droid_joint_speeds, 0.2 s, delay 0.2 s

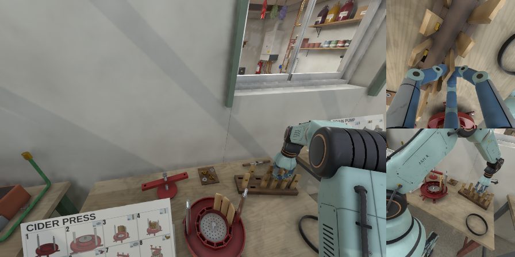R joints 35 32 80 7 59 154, 456 -325 129, 0 -1 -100, -98 20 0, 5, tips 0 -15 147, 6 6 145, -6 6 144. Torso joints 199. Base. Camera 66 193 693, 85 -16 -50, -18 -98 0

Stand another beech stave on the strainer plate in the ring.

[0.01, -0.09, -0.07, -0.01, 0.16, 0.01, 1.00, 0.000, 0.000, 0.000, 0.000, 0.000, 0.000, 0.000, 0.000, 0.000, 0.000, 0.000, 0.000, 0.00]
